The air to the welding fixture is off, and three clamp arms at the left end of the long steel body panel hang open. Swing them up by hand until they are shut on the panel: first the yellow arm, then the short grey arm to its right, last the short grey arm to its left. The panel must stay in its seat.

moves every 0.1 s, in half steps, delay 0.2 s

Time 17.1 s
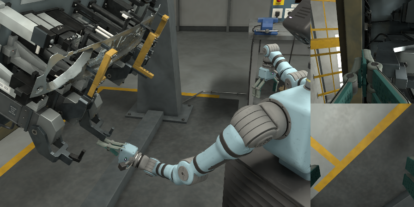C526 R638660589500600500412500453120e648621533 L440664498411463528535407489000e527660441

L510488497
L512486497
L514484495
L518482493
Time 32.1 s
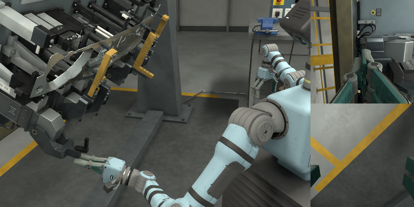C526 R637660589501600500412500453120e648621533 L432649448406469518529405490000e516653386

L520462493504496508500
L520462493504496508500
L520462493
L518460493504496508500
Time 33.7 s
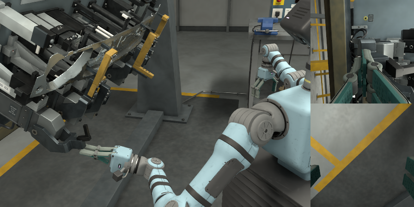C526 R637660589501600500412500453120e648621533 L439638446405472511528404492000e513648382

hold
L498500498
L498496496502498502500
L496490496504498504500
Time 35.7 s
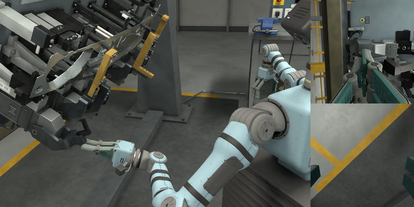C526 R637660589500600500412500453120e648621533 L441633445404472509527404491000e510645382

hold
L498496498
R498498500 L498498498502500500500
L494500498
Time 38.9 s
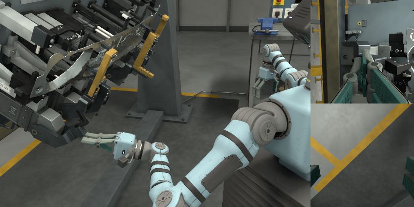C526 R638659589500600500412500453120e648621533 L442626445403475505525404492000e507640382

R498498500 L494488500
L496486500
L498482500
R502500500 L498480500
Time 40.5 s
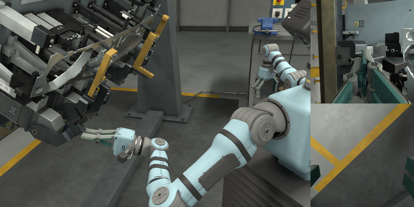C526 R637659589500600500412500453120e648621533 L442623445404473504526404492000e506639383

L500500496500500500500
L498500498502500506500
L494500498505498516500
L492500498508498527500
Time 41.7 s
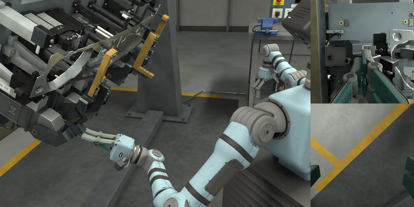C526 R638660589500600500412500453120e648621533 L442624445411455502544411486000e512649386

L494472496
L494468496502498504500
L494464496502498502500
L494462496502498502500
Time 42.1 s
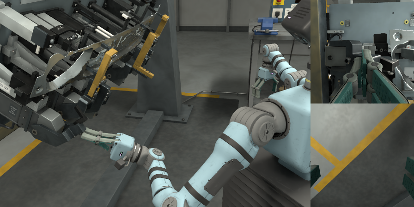C526 R638660589500600500412500453120e648621533 L442623445410456502543411486000e511648386

L502500498500500502500
hold
L500508496
hold
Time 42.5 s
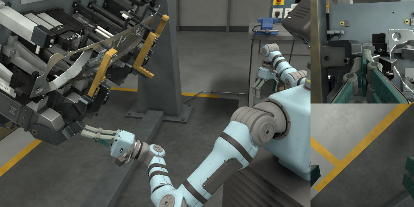C526 R638659589500600500412500453120e648621533 L442621445410457502542410487000e510647386

R498500500 L500502500
L500498500
L500490498502500502500
L498484498
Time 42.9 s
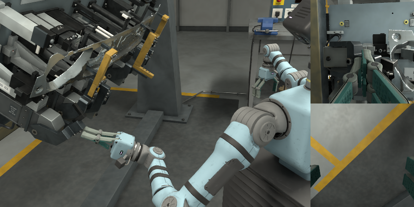C526 R638659589500600500412500453120e648621533 L442622445410457502543411487000e510647386

L498486498502500502500
R502498500 L498484500
L498482500
L498480500
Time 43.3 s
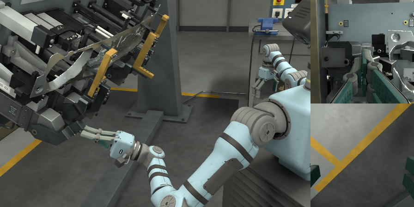C526 R638659589500600500412500453120e648621533 L442621445410456502543411486000e510646385

L498478500
L496476500
L496474500
L496474500502498504500
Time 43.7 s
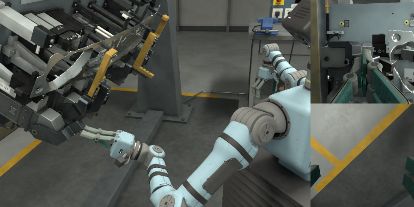C526 R638659589500600500412500453120e648621533 L442621445410457502542410486000e509646385

L496474500
L496474500
hold
hold
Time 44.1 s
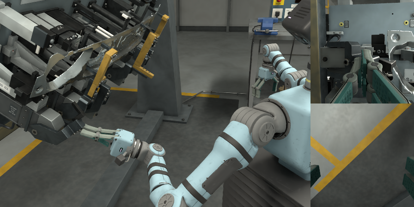C526 R638659589500600500412500453120e648621533 L442619445409458501542410487000e509645385

hold
L496480500502500504500
L496478500
L494476500
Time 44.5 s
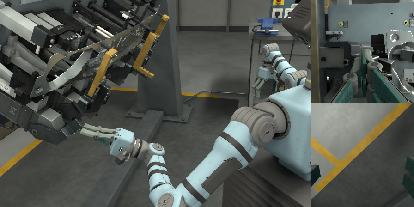C526 R638659589500600500412500453120e648621533 L442619445409458501542410487000e508645385

L494476500
L494476500502498502500
L494476500
hold
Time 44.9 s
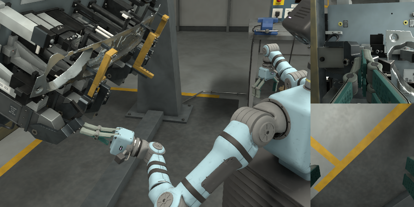C526 R638659589500600500412500453120e648621533 L442618445409458501541410486000e508644385

L494478500500500504500
L494476500
L492476500
L492476500
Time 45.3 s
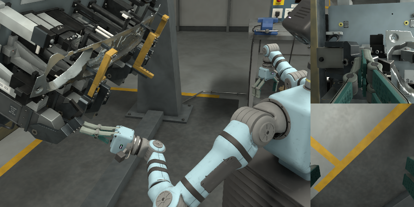C526 R638659589500600500412500453120e648621533 L442617445409460501540409487000e507643385

L492478500502500502500
L492478500
L492478500502498502500
L492476500
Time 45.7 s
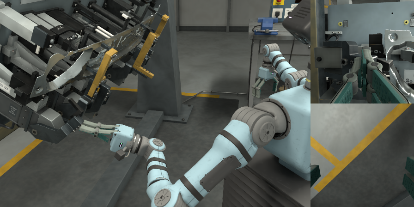C526 R638659589500600500412500453120e648621533 L442616445408460502539409487000e506641385

L490476499
L490476499
L490478499502498502500
L490478499
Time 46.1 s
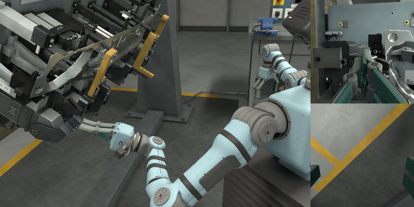C526 R638659589500600500412500453120e648621533 L442614445408461501539409487000e505641385

L490478499
L490478499500500502500
L490478499
L490478499
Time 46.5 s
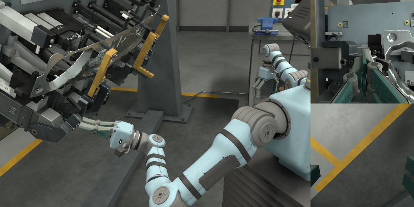C526 R638659589500600500412500453120e648621533 L442613445408462501538408488000e505640386

L490478499502498504500
L488478499
L488478499502498502500
L488478499
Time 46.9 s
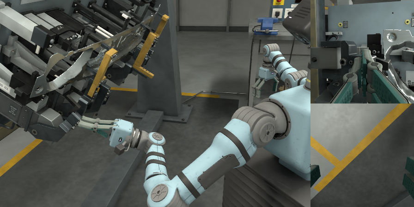C526 R638659589500600500412500453120e648621533 L441612445407463501537408488000e504638385

L488478499502500502500
L488478499
L488478499
L488478499502498502500
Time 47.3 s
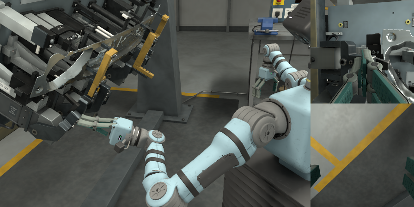C526 R638659589500600500412500453120e648621533 L441611445407464501535407489000e503637386

L488478499
L486478499
L486478499
L486478499502498502500
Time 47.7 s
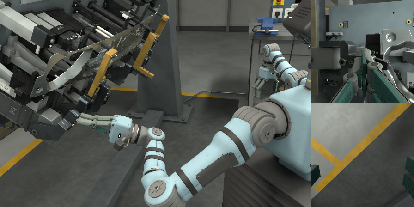C526 R638659589500600500412500453120e648621533 L441609446406465500534407489000e502635386

L486478499
L486478499502498502500
L486480499
L486480499500500502500
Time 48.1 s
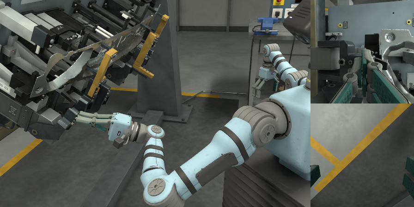C526 R638659589500600500412500453120e648621533 L440608446406466500534406489000e501635386

L486478499
L484478499502498502500
L484478499502498502500
L484480499502498502500
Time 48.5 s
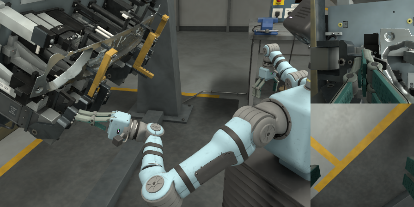C526 R638659589500600500412500453120e648621533 L440606446405467500532406490000e500632386

L484480499502498502500
L484480499502498502500
L484482497
L486484497
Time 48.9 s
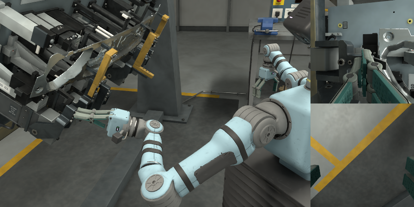C526 R638659589500600500412500453120e648621533 L439605446405469499531405490000e499632387

hold
hold
L492498498
hold
hold
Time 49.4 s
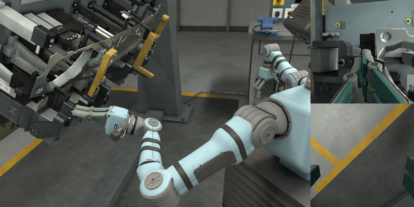C526 R638659589500600500412500453120e648621533 L438603446405467499532406490000e499631387

L523520487500498500540
L555540479500498500540
L577552476500498500540
L577550476502494500540
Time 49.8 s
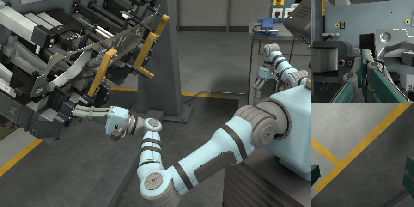C526 R638659589500600500412500453120e648621533 L440604446405467499533406490000e499631387

L577554478502494502540
L573556480502494502540
L561550482500494502540
L547538487500496502540
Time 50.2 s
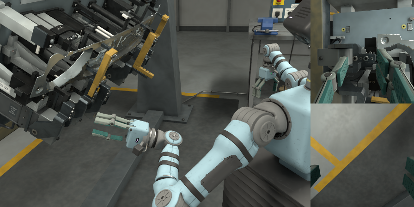C526 R638659589500600500412500453120e648621533 L456615441406467497533406490051e508644383

L524522493500498502531
hold
hold
hold
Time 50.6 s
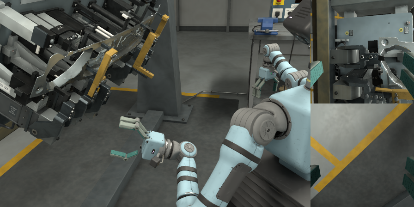C526 R638659589500600500412500453120e648621533 L466623438406466495534406491120e523657383

R500500500
hold
hold
hold
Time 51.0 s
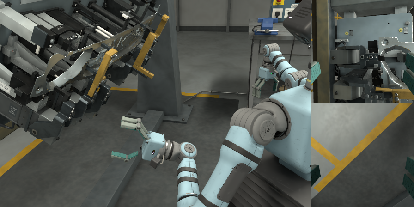C526 R638659589500600500412500453120e648621533 L466623438406466495534406491120e523657383

hold
hold
hold
hold
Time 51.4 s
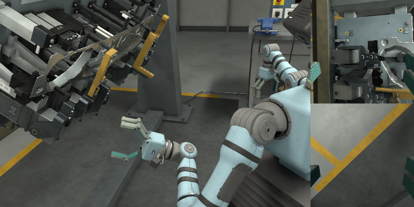C526 R638659589500600500412500453120e648621533 L466623438406466495534406491120e523657383

done
